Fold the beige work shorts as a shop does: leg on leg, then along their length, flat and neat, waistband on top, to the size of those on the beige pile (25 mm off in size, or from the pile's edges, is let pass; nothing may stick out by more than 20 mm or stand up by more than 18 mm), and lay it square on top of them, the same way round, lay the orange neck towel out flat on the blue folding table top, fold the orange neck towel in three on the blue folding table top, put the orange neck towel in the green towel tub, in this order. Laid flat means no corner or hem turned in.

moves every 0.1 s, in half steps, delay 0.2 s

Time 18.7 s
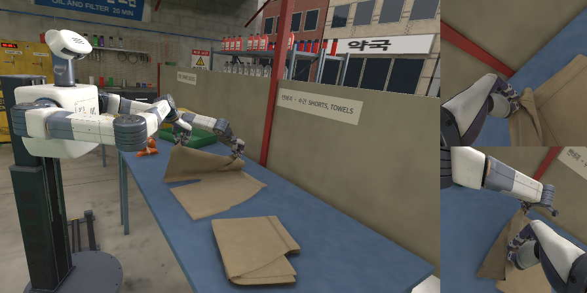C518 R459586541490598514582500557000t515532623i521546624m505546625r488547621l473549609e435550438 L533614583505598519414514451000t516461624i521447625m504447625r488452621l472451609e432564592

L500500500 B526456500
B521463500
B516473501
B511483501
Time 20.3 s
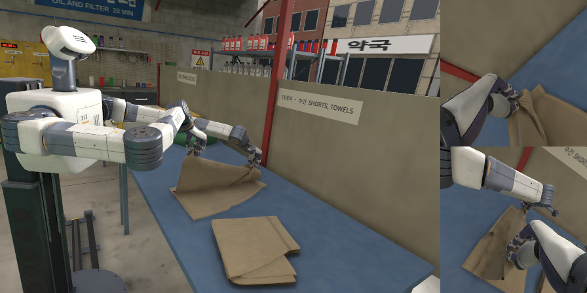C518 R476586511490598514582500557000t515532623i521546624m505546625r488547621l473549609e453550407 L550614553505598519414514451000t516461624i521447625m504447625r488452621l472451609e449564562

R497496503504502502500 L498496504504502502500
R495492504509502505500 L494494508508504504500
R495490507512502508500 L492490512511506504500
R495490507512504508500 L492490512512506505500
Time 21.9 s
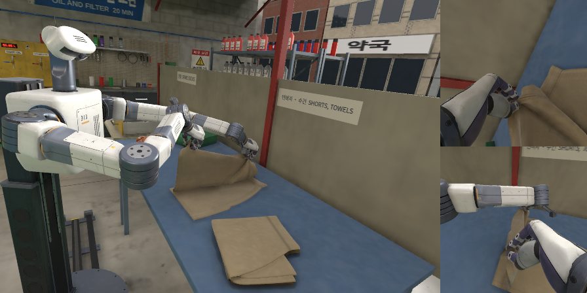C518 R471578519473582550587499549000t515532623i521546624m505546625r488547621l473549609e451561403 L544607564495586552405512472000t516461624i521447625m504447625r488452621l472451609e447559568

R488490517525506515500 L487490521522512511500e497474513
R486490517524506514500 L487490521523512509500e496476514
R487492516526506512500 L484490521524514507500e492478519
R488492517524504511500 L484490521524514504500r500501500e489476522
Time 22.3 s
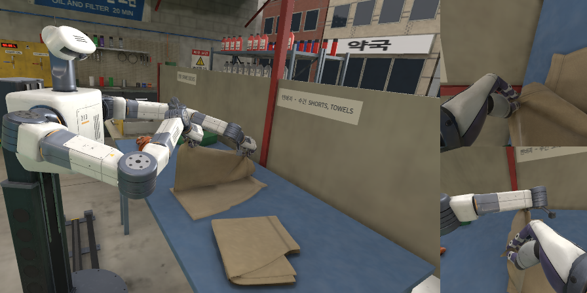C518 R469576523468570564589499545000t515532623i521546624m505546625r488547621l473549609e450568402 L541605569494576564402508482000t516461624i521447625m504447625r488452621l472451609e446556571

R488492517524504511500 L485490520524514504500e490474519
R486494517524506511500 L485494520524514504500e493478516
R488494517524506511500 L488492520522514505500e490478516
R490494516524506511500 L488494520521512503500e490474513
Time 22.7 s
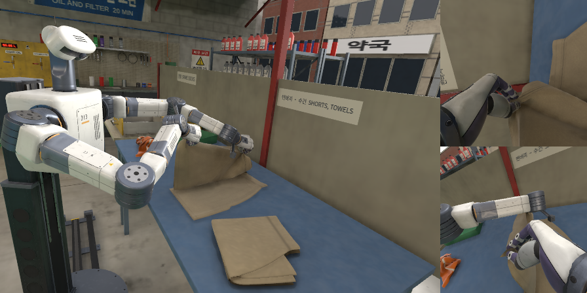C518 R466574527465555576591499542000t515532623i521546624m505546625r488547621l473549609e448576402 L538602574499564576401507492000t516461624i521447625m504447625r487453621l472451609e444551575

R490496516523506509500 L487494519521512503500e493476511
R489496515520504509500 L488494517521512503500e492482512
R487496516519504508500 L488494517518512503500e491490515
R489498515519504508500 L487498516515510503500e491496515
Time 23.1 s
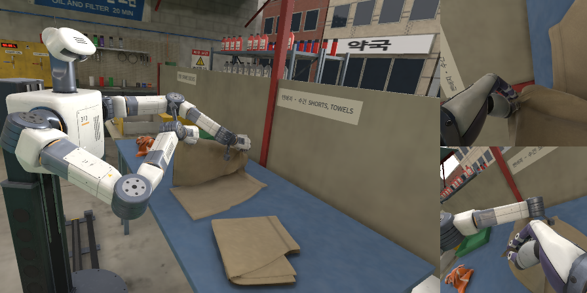C518 R464572531465539585593499538000t515532623i521546624m505546625r488547621l473549609e445586404 L536601578504552585400505502000t516461624i521447625m504447625r488453621l472451609e443546578

R492496512518504509500 L490498513515508503500e489496515
R493498511516504507500 L492498512515508503500e494494508
R493500511514504507500 L493498514514508501500e492494509
R493498511512504505500 L493496511511508501500e490498513
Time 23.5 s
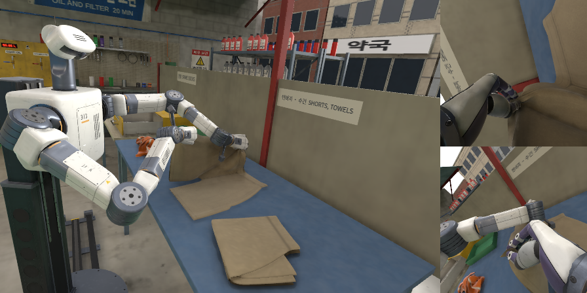C518 R462571534466526590594499535000t515533623i521546624m505546625r488547621l473549609e440593407 L534599581510542590401502510000t516460624i521447625m504447625r488453621l472451609e441545581

Le495496507
R497500503503500500500
L500500500
hold
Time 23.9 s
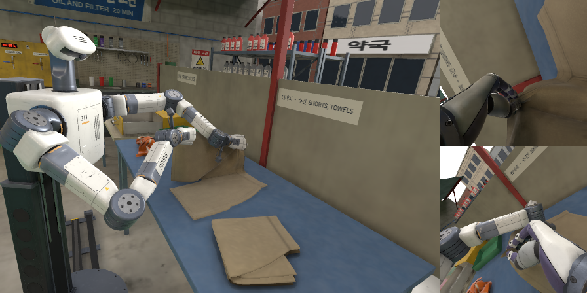C518 R461570536467518593594500533000t515533623i521546624m505547625r488547621l473549609e437599410 L532599583514535593401500515000t516460624i521447625m504447625r488453621l472451609e439544583

R499500498
hold
hold
hold
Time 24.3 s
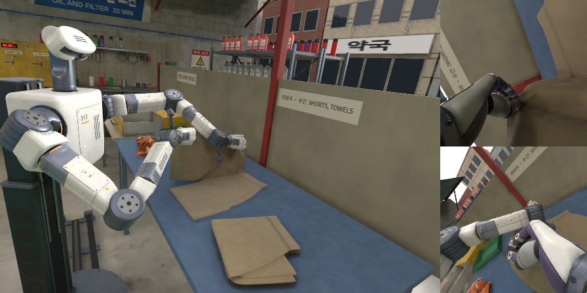C518 R461570536467517593594500533000t515533623i521546624m505547625r488547621l473549609e437599410 L532599583514535593401500515000t516460624i521447625m504447625r488453621l472451609e439544582

hold
hold
hold
hold
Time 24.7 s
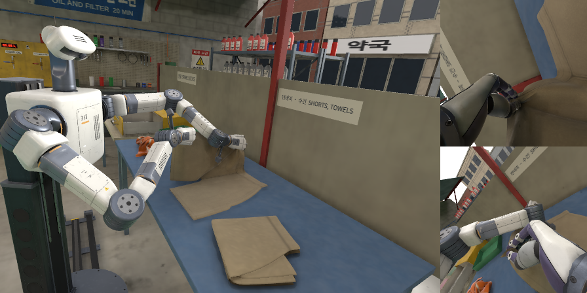C518 R461570536467518593594500533000t515533623i521546624m505547625r488547621l473549609e437599410 L532599583514535593401500515000t516460624i521447625m504447625r488453621l472451609e439544582

hold
hold
Rt504533485
hold
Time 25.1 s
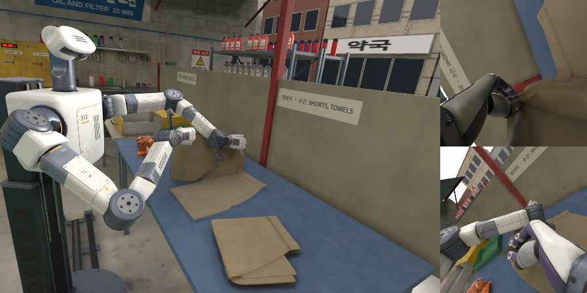C518 R461570536467518593594500533000t515533623i521546624m505547625r488547621l473549609e437599410 L532599583514535593401500515000t516460624i521447625m504447625r488453621l472451609e439544582

hold
hold
hold
hold
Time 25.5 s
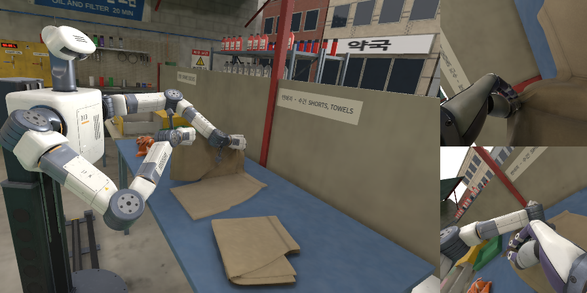C518 R461570536467518593594500533000t515533623i521546624m505547625r488547621l473549609e437599410 L532599583514535593401500515000t516460624i521447625m504447625r488453621l472451609e439544582

hold
hold
hold
hold
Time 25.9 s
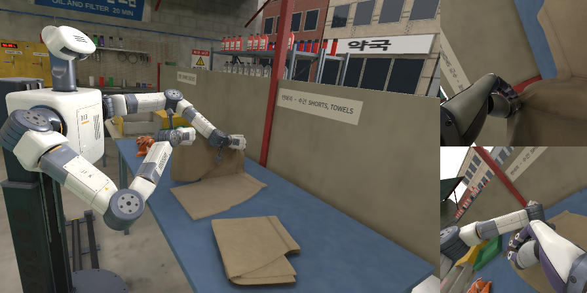C518 R461570536467518593594500533000t515533623i521546624m505547625r488547621l473549609e437599410 L532599583514535593401500515000t516460624i521447625m504447625r488453621l472451609e439544582

hold
hold
hold
R503502495 L503500495
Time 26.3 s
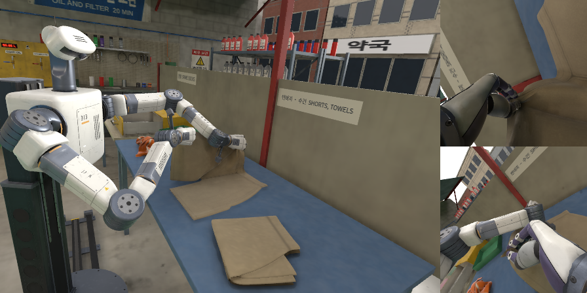C518 R461570536467518593594500533000t515533623i521546624m505547625r488547621l473549609e437599410 L532599583514535593401500515000t516460624i521447625m504447625r488453621l472451609e439544582

R507504489501500502500 L507500489503500500500
R510508484 L509500485
R512508480503500500500 L510502484
R512510477504500502500 L512502483
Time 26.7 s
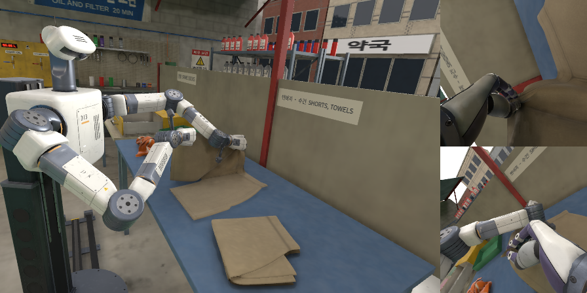C518 R462571535467517593594500533000t515533623i521546624m505547625r488547621l473549609e437599409 L533599582514534593401500514000t516460624i521447625m504447625r488453621l472451609e440544581

R511512476 L512504480
R514516473504500502500 L511504478503502500500
R517516470 L512506477
R520520468504500502500 L514506476
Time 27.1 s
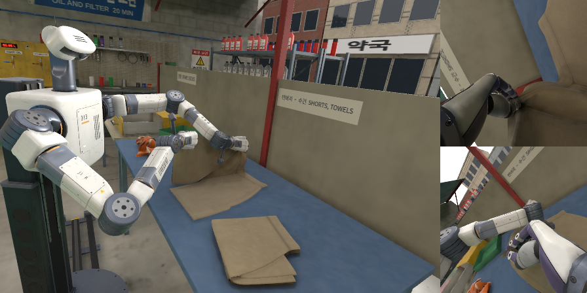C518 R464573530467515593594500533000t515533623i521546624m505547625r488547621l473549609e436599404 L535599578513533593401500514000t516460624i521447625m504447625r488453621l472451609e442545578

R519518466 L514508476502500499500
R521522465504500502500 L515508475
R519522464504500502500 L515508475503500500500
R521524462504500502500 L515508475503500500500
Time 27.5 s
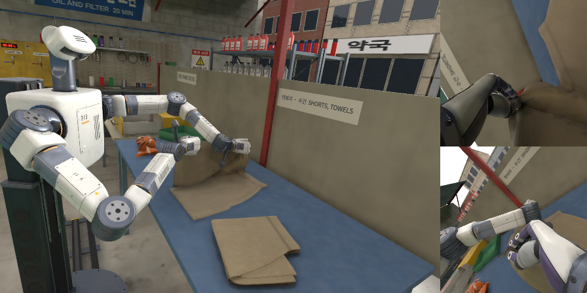C518 R468577524467512594594500533000t515533623i521546624m505547625r488547621l473549609e435598397 L538601574514532594401500515000t516460624i521447625m504447625r488453621l472451609e445546574

R521526462504498502500 L514510476
R521528462 L514514476502500499500
R521528462503500500500 L514514476
R519528464504500502500 L514516476503500500500
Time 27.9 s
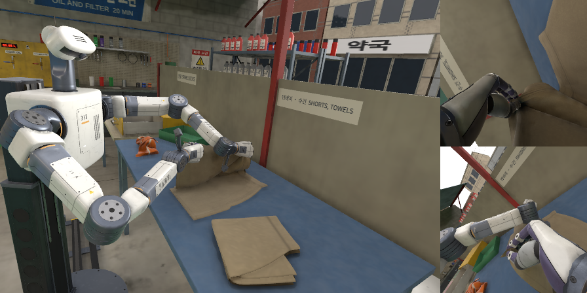C518 R472582516466509594594500534000t515533623i521546624m505547625r488547621l473549609e435593389 L541602569514531594401500515000t516460624i521447625m504447625r488453621l472451609e448548568

R524530463504500502500e540370467 L512516477
R527530460503502500500e533384481 L512518480502502499500
R519530464503500500500 L510518481502502499500
R516526469 L509516482
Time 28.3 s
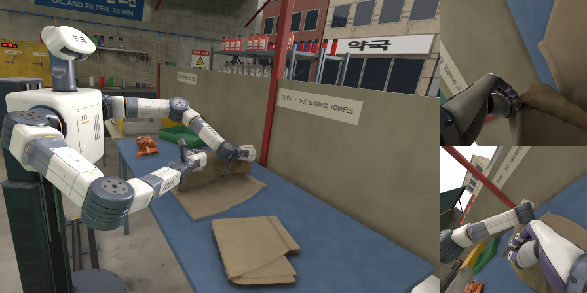C518 R476587509467506594594500533000t515533623i521546624m505547625r488547621l473549609e440576381 L543606564514529595401500514000t516460624i521447625m504447625r488453621l472451609e451551562

R514524470501498502500 L507514484503500500500
R512522474501498502500 L507514486
R512520480 L507514489
R508512488501500502500 L506508495
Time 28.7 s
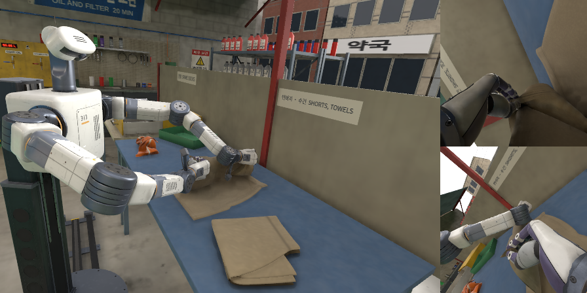C518 R480592502467505594594500533000t515533623i521546624m505547625r488547621l473549609e442565379 L545609560514528595401500515000t516460624i521447625m504447625r488453621l472451609e452554558

R502504496
L500498500
hold
hold
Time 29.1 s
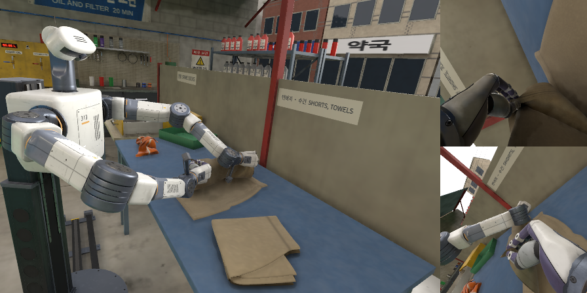C518 R481594500466504594594500534000t515533623i521546624m505547626r488547621l473549609e442564379 L546610559514528595401500515000t516460624i521447625m504447625r488453621l472451609e453556555

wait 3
R500500497 L500500500
R504506492 L500504497
R506512485 L503506495
R509516480 L505510491
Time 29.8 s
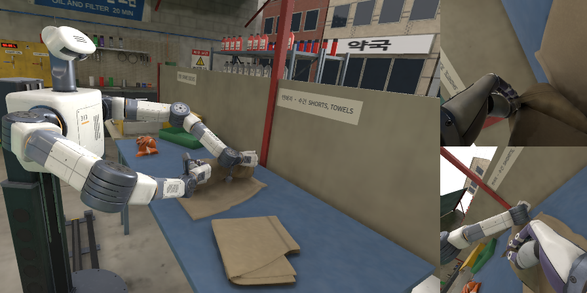C518 R481595500466504594594500534000t515533623i521546624m505547626r488547621l473549609e442564379 L546610559514528595401500515000t516460624i521447625m504447625r488453621l472451609e453556555

R511518476 L507512489
R513522471499500498500 L507514486
R513526469 L508516488497500500500
R513528469 L508516488
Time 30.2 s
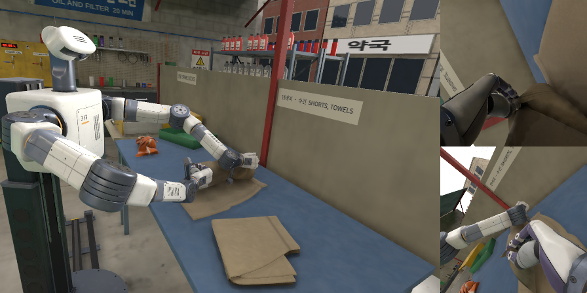C518 R483598496466504594594500534000t515533623i521546624m505547626r488547621l473549609e442563378 L547612558514528595401500515000t516460624i521447625m504447625r488453621l472451609e453558553

R513530469498500501500 L507518486
R513530469497500500500 L507518486
R515528467 L507518489497500500500
R514530470496500498500 L507518489496500501500
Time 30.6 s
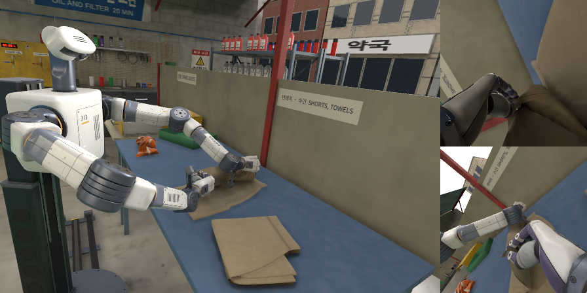C518 R486604490467505594594500533000t515533623i521546624m505547626r488547621l473549609e441563378 L548616555514529595401500515000t516460624i521447625m504447625r488453621l472451609e454561549

R513530471 L508518491493500501500
R510528474496500498500 L506516492493502501500
R511526476496500498500 L506516492493502501500
R511524478 L505516493
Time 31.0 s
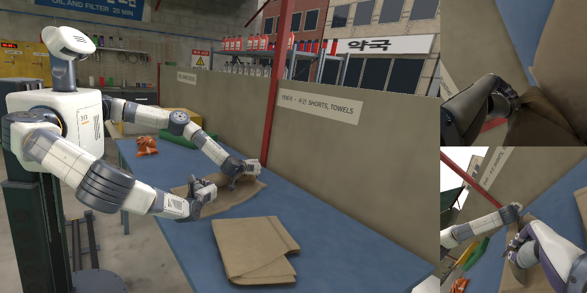C518 R489610484467507594594500533000t515533623i521547624m505547626r487547621l473549609e441563377 L550619552513533594401500514000t516460624i521447625m504447625r488453621l472451609e454564545

R508524481496500501500 L505514496496500501500
R506520482 L503512497496500501500
R504516486497500500500 L503508497496500501500
R502510490
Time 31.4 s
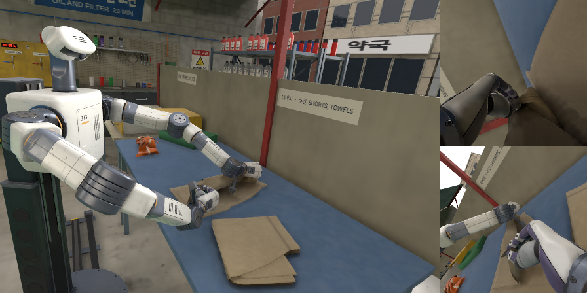C518 R490615480467510594594500533000t515533623i521547624m505548626r487547621l473549609e441564377 L551623551513536592401500515000t516460624i521447625m504447625r488453621l472451609e454566543

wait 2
L501500504
hold
Rt504528488i498485493m500492495r499503501l498503501
R502500496t501507498i500510502m499513501r499517503l495515503
R502502496t500481502i500533503m499532500r499534502l497532502
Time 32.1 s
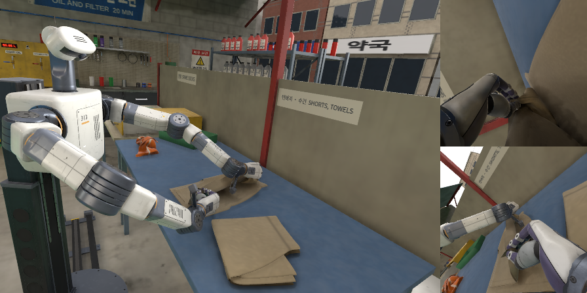C518 R491616479467510594594500533000t515533623i521547624m505548627r487547621l473549609e441565378 L551624550513538592401500514000t516460624i521447625m504447625r488453621l472451609e454567542

R503502495t500470502i500539501m500539500r498536499l502531499
R502502496t500470501m500526497r501523498l504522497 L500500500
R502502496t500485499i500515497r502510498l502513497
R503500495m500502499r502504499l501507498
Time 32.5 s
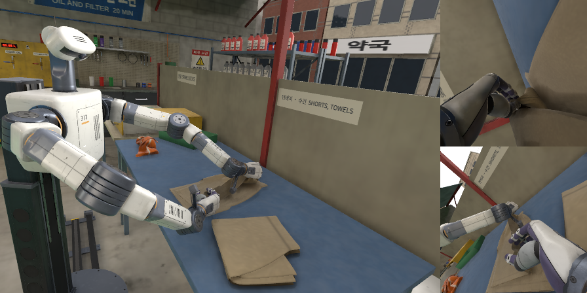C518 R491617478467510594594500533043t515519625i521574628m504578628r486579624l469579612e441565377 L551623551513537592401500514000t516460624i521447625m504447625r488453621l472451609e454567542

R505500488497500500500t500499500m500501500
R509498482496500498500
R509498480495500497500
R511496478495500497500
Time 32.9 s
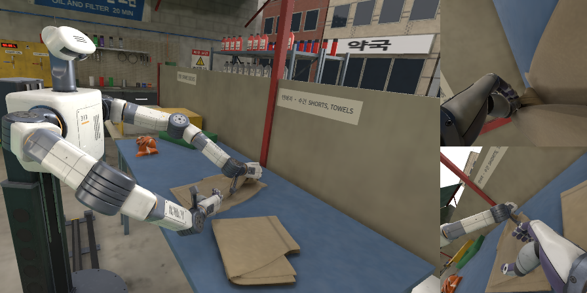C518 R492617477467511594594500533070t515504624i521589625m504589625r487590622l472591609e441564377 L551624551513537592401500515000t516460624i521447625m504447625r488453621l472451609e454567542

R511494476493500498500
R511492476493500498500
R511490476493500498500
R511488476489500496500
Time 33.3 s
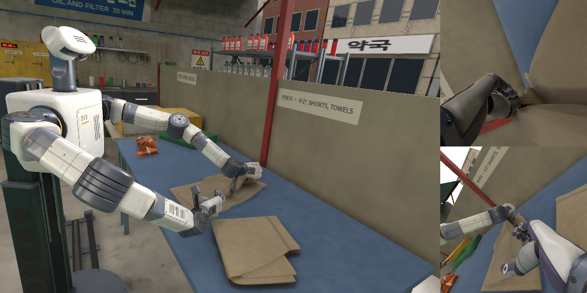C518 R494616472467515593594500533071t515504624i521589625m504589625r487590622l472591609e440561376 L551624550513537592401500515000t516460624i521447625m504447625r488453621l472451609e454567542

R509484477482498494500
R508478481477498491500
R506472482470498488500
R503466485467498488500
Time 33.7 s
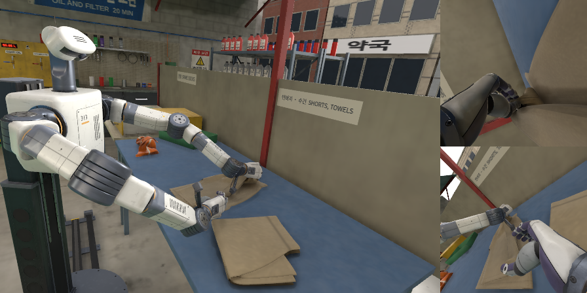C518 R496614467467523592594500533071t515504624i521589625m504589625r487590622l472591609e440555374 L551624550513537592401500515000t516460624i521447625m504447625r488453621l472451609e454567542

R504460486466496487500
R504458489467496488500
R502458490470498488500
R502462493474498490500
